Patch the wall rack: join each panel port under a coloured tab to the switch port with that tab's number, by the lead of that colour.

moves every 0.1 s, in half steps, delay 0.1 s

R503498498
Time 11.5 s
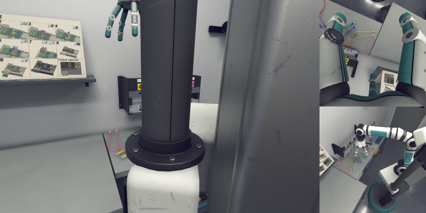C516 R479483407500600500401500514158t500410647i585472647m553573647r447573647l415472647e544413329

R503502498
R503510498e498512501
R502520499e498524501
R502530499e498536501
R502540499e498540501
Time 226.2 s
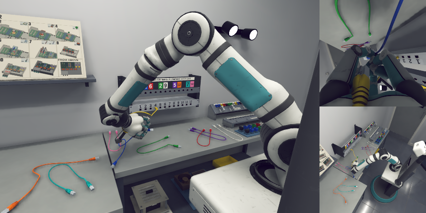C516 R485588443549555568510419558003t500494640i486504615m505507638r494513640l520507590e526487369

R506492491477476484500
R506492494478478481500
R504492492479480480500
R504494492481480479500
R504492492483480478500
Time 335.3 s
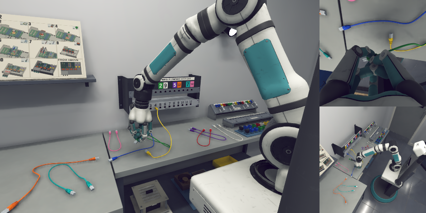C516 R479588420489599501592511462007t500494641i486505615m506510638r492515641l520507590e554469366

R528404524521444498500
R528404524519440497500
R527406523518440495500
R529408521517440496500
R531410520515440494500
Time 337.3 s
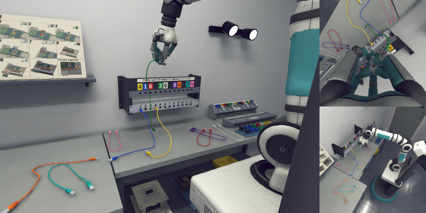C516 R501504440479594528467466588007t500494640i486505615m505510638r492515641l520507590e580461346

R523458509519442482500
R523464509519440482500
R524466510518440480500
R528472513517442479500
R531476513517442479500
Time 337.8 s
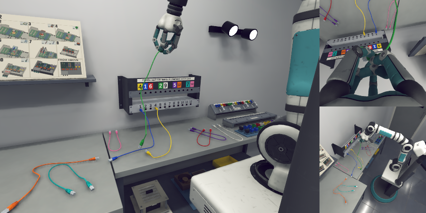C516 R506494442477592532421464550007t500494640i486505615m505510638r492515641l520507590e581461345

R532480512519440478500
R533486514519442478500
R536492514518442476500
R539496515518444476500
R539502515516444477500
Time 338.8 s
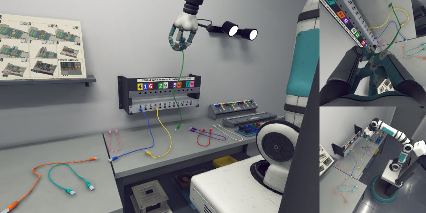C516 R523491450480591536413500450007t500494640i486505615m505510638r492515641l520507590e583460342

R533514514511456481500
R529516511509460482500
R526516509509466482500
R523514509509472484500
R519514507505476487500
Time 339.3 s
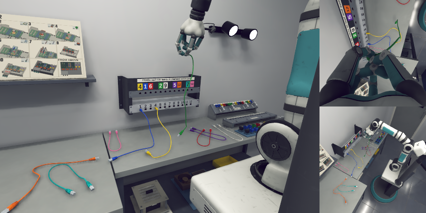C516 R532496454483591537445522419007t500494640i486505615m505510638r492515641l520507590e584460341

R518512505504480488500
R512510504503486491500
R509506503501490494500
R507502500501494497500
hold
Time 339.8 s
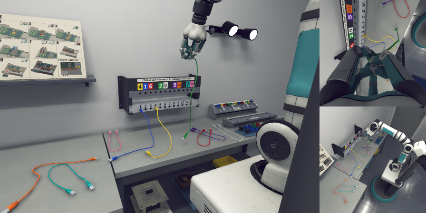C516 R536500456485591538462530412007t500494640i486505615m505510638r492515641l520507590e584460340

hold
hold
hold
hold
R503498501
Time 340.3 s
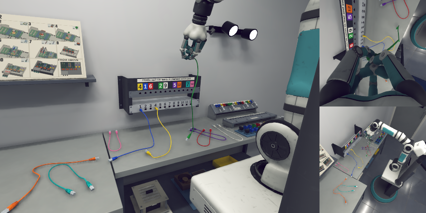C516 R536500456485591538463530412007t500494640i486505615m505510638r492515641l520507590e584461340

hold
hold
hold
hold
hold
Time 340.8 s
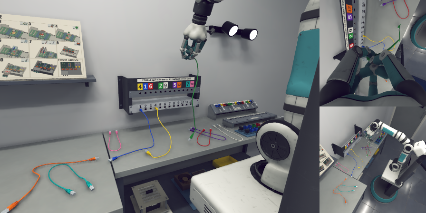C516 R536500456485591538463530412007t500495640i486505615m505510638r492515641l520507590e584460340

hold
hold
hold
hold
hold
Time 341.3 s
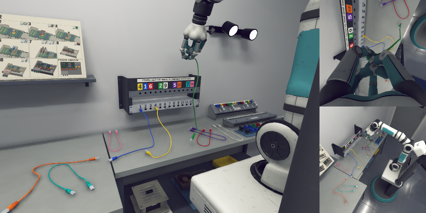C516 R536500456485591538463530412007t500494640i486505615m505510638r492515641l520507590e584460340

hold
hold
hold
hold
hold
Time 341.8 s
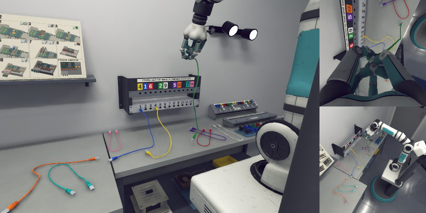C516 R536500456485591538463530412007t500494640i486505615m505510638r492515641l520507590e584460340

hold
hold
hold
hold
hold
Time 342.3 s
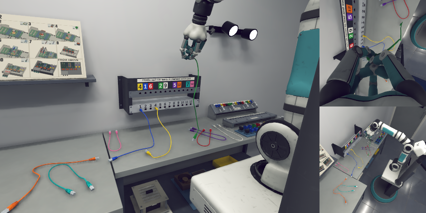C516 R536500456485591538463530412007t500495640i486505615m505510638r492515641l520507590e584460340

hold
hold
hold
hold
hold
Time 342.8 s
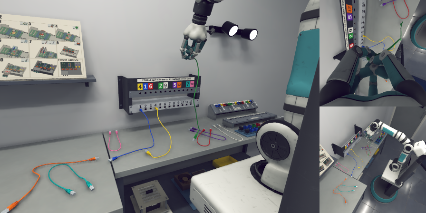C516 R536500456485591538463530412007t500494640i486505615m505510638r492515641l520507590e584460340

hold
hold
R514504500501492497500
R528510498502486492500
R535512498502482489500
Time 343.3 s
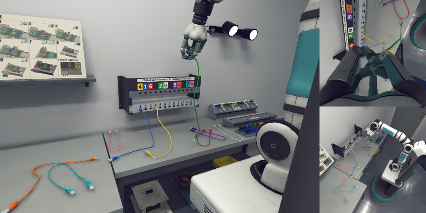C516 R537500456485592537465531411007t500494640i486505615m505510638r492515641l520507590e584461340

R532514498502482489500
R523520499502486492500
R512526499498490494500
R497530502
R482532505497500499500
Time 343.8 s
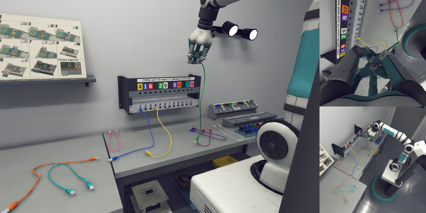C516 R543505456488592536480534408007t500495640i486505615m505510638r492515641l520507590e585461338

R467534508495506503500
R457534512493512507500
R448534516494514509500
R444538514494516509500
R439548510491520508500
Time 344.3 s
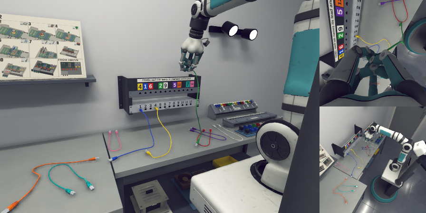C516 R533514459487593533473529408007t500494640i486505615m505510638r492515641l520507590e582461345

R437556507490524510500
R435562503490524510500
R435564500490526510500
R438566498490528510500
R441566494489530512500
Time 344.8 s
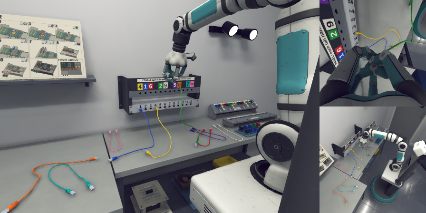C516 R515530460486595527452517414007t500494640i486505615m505510638r492515641l520507590e576462355

R446566491488532511500
R448566492490532510500
R450570498496532512500
R456576506503528515500
R466578521511518517500
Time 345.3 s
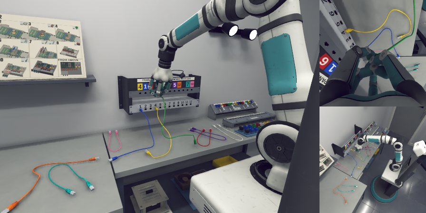C516 R500549459484596523428505431007t500495640i486505615m505510638r492515641l520507590e568465364

R476576536518510517500
R482564541519506514500
R485548539514502510500
R489534534509502506500
R491526533
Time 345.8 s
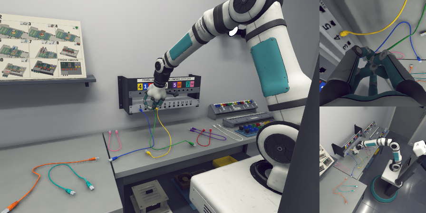C516 R492567468476590536421503439007t500494640i486505615m505510638r492515641l520507590e562468371

R490522531
R489518529
R493514522
R497508517
R496502512
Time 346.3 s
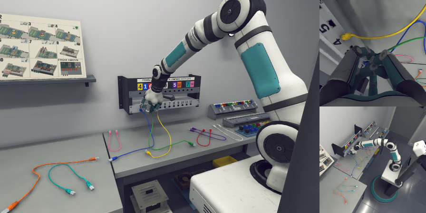C516 R488574476475589538420503440007t500494640i486505615m505510638r492515641l520507590e557472378

R497500509
R499502506
hold
hold
R503496498
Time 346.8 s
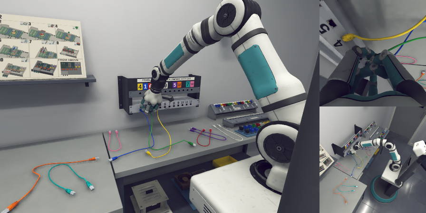C516 R487575478475589538420503440007t500495640i486505615m505510638r492515641l520507590e556474380

hold
hold
hold
hold
hold
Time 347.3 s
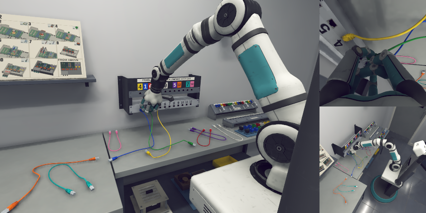C516 R487575478475589538420503440007t500494640i486505615m505510638r492515641l520507590e556473380

hold
hold
hold
hold
hold
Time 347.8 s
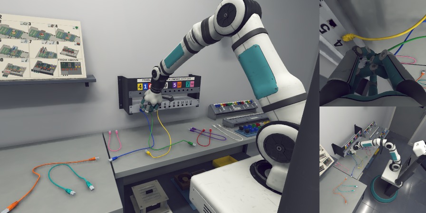C516 R487575478475589538420503440007t500494640i486505615m505510638r492515641l520507590e556473380

hold
hold
hold
hold
hold
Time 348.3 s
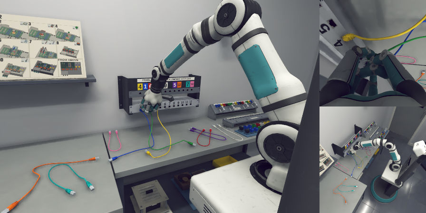C516 R487575478475589538420503440006t500495640i486505615m505510638r492515641l520507590e556473380

R501498502503500498500
R499498506505500497500
R497498507505500497500
R499498506505500497500
R501498504
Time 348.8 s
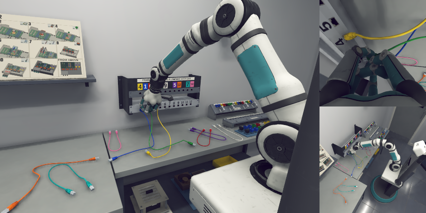C516 R486575479477589540420507440007t500494640i486505615m505510638r492515641l520507590e555474380

R502498503
R503500505
hold
R504500502
R503500501
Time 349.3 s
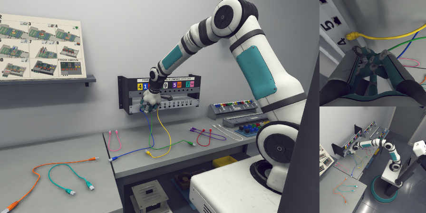C516 R486575481478588541421508440007t500494640i486505615m505510638r492515641l520507590e555475381

R506500501
R506500501
R506500501
R507500500
R508500502
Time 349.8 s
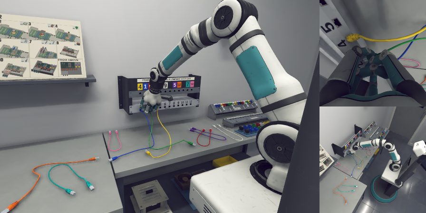C516 R487576481478588541421508440007t500495640i486505615m505510638r492515641l520507590e555475381

hold
R506498501500502500500
R504498502500504500500
R501498502500506500500r503489494
R500498500500508500500t500515488r503490495
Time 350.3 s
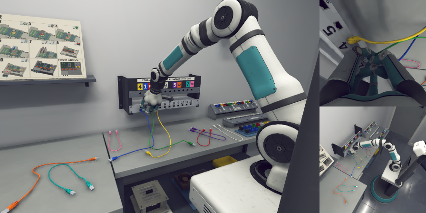C516 R488576482478588542420508441006t500496639i486505615m506509638r493516641l520507590e555475381

R500498500500508500500t500515487
R499498498500508500500r502491496
R499498498500508500500
R499498498500508500500
R499496498500508500500
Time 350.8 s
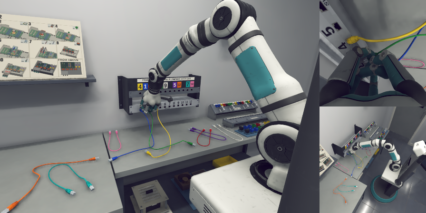C516 R487576482481588543416508447006t500496639i486505615m506510638r493516641l520507590e554475381

R499496498500508500500
R497498499500508500500
R497498499500508500500
R497498499500508500500
R497498499501508502500
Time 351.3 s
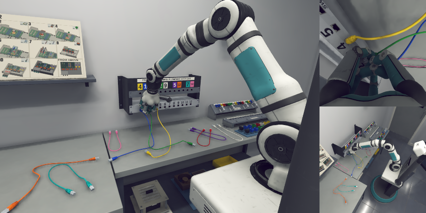C516 R486576481485589544412508453006t500496639i486505615m506510638r493516641l520507590e553476381

hold
R498498501
hold
Rt500515487
Rm496491493
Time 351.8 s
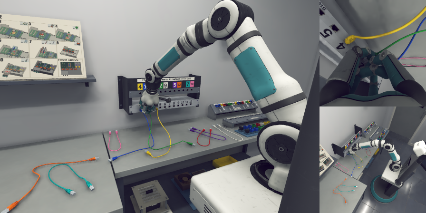C516 R486576481486588545410508456005t500496639i486505615m506509638r493516641l520507590e552476381

hold
hold
R497496502500504500500
R496496501500508500500
R494496502500508500500
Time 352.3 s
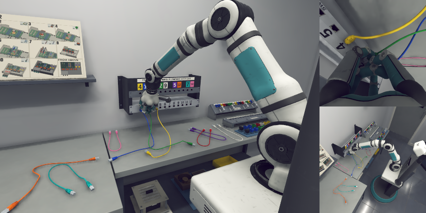C516 R486576481486588545410508457005t500495640i486505615m506509638r494516641l520507590e552476381

R492496503502508499500
R492496503503506501500
R492494503504504502500
R491492504504502502500
R491492504506500501500
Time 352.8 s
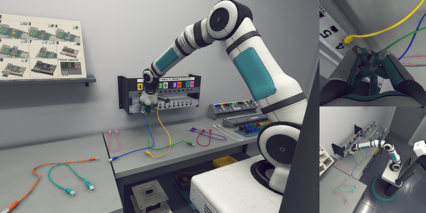C516 R485576480489588546408508463005t500496640i486505615m506509638r494515641l520507590e551476381

R492490503507500503500
R491488504
R492488506504500502500
R493486507t500514488
R494486509m497493495r502494497
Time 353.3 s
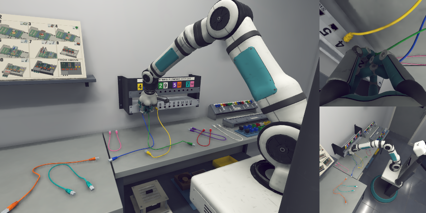C516 R485575480489587548407508464005t500495640i486505615m505509638r493514641l520507590e551476380

R494486509
hold
hold
R494490506501498502500
hold
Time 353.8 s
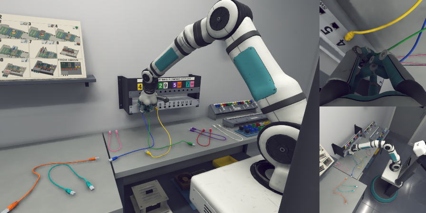C516 R484575481489587548407508464005t500494641i486505615m505509637r492514641l520507590e551476380

hold
hold
hold
hold
hold
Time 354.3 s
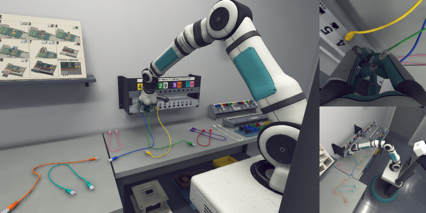C516 R484574481489587548407508463005t500495641i486505615m505509637r492514641l520507590e551476381

R496488508
hold
hold
R496488508
hold
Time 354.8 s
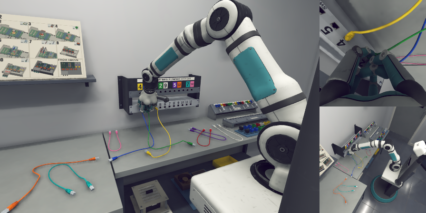C516 R484574481489587548407508463005t500494641i486505615m505509637r492514641l520507590e551476381

hold
hold
R494488509
R493486512
R492486513507500503500
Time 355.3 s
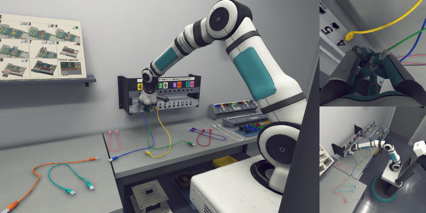C516 R484574481489587548407508463005t500494641i486505615m505509637r492514641l520507590e551476381

R490486514
R488486515
R490488517505498504500
R488488518
R487488521
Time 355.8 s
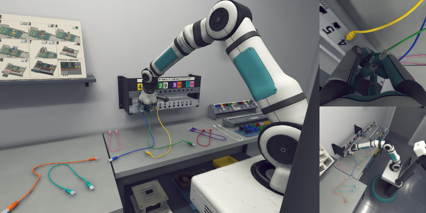C516 R484574481489587549407509464005t500495640i486505615m506509637r493515641l520507590e550476381

R485486525508498504500
R484486526
hold
hold
Rt500510493
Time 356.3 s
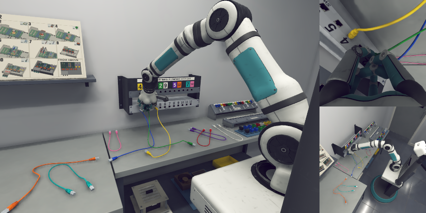C516 R484573483489586550407509464005t500494640i486505615m506509637r494514641l520507590e550477381

hold
Rr501494497
hold
hold
hold
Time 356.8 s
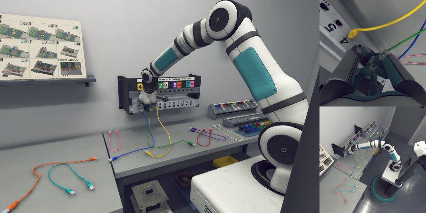C516 R484573483489586550407509464005t500494640i486505615m506509637r494514641l520507590e550477381

hold
hold
R490494514
R492494510
R494494506
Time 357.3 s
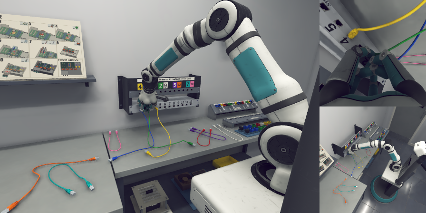C516 R484573483489586550407509464005t500494640i486505615m506509637r494514641l520507590e550477381

R497496502501500502500
R500496500
R502496496500500500500
R504498492
R507498488t500509494m497493495
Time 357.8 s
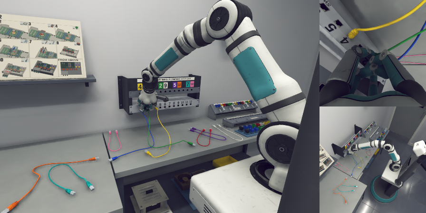C516 R484573482488586551407509464005t500494641i486505615m506509637r494514641l520507590e551476380

Rt500509494
Rt500508494r503493496
hold
hold
hold
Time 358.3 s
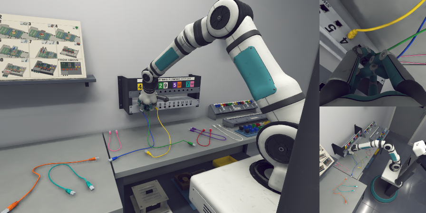C516 R484573482488585551407509464005t500494641i486505615m505509637r492514641l520507590e551475380

Rt500489503m505507502r496505501
Rm509510507r495504504
Rt500489502r496501503
Rt500489502m502501503r501496501
Rt500492501m498497501r503496501
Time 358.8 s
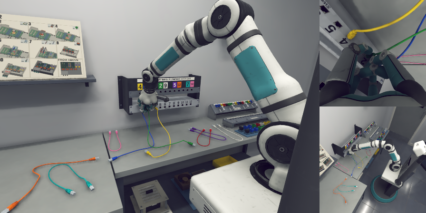C516 R484573481488585551407509464020t500484643i486505615m510515641r488517644l520507590e552475379

Rt500497499m497496501r503497501
Rt500502498r504495500
Rt500503497m499500502r504495500
Rt500504497m501502503r504495500
Rt500503497r501497500
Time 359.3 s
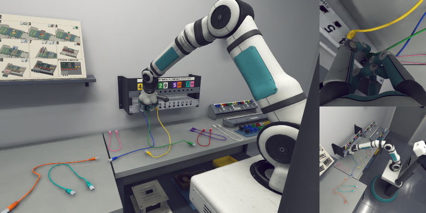C516 R484573481488586550407509464017t500479642i486505615m508511643r492513646l520507590e552475379

Rr498498500
Rr495500500
Rr492503500
Rt500500501r492502500
Rt500499501r491502499
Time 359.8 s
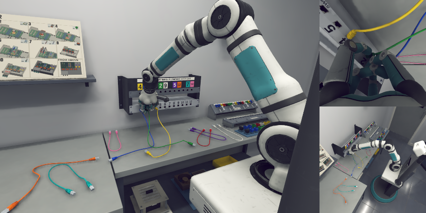C516 R484573481488586550407509464016t500483639i486505615m509512646r492513646l520507590e552475379

R503498501500500500500t500499501r492502500
R503496498t500499502r496500501
R506490494499500498500t500499502r503498501
R505480489497500499500t500498502r508497500
R506474484497500499500t500498502
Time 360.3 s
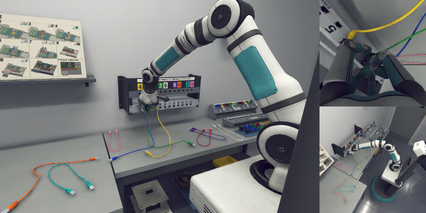C516 R485573481489586550407509464021t500482641i486505615m509513646r484515647l520507590e552475379

R509472477496500498500t500498502r504499500
R506476459492500498500t500498502
R503480440490498500500r499500500
R500484425490498500500m500500501r499500500
R500488418488498501500
